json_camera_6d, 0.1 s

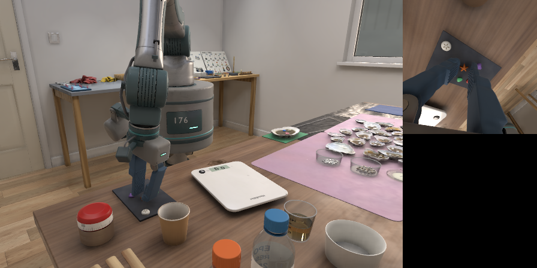R -144 131 626, -15 90 42, -79 -36 49, 22. Base. Camera 346, 0 -95 -31
{"arm": {"position": [-0.144, 0.131, 0.626], "rotation": [-0.587, 0.257, -0.768, -0.794, -0.364, 0.486], "gripper": 0.022}, "base": [0.000, 0.000, 0.000]}

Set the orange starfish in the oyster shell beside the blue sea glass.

{"arm": {"position": [-0.144, 0.132, 0.627], "rotation": [-0.588, 0.258, -0.767, -0.794, -0.364, 0.486], "gripper": 0.022}, "base": [0.000, 0.000, 0.000]}
